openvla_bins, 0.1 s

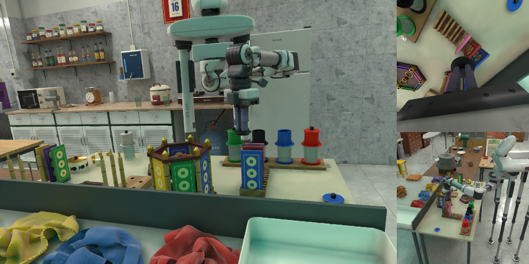R 141 -18 863, 8 97 22, 58 14 -80, 13. Base. Camera 416, -8 -97 -24

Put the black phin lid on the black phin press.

136 125 145 128 128 128 20 128 128 128
